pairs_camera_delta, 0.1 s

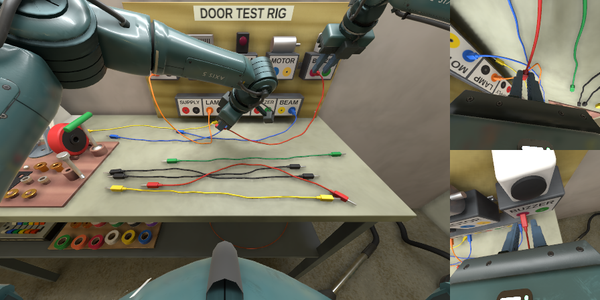R 308 -262 488, -1 26 97, 100 1 1, 24. L -9 -81 495, -39 33 86, -52 70 -50, 11. Base. Head 0 40. Camera 335, 0 -77 -64

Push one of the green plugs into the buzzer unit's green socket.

R: position x=+6 y=+19 z=-23 rotation rx=+0.0 ry=+4.3 rz=+3.6 | L: position x=+23 y=-14 z=+1 rotation rx=+2.5 ry=+8.4 rz=+4.7 grip=-11 | base forward=+0 left=+0 turn_left=+0.0 | head pan=-0.1 tilt=-0.1
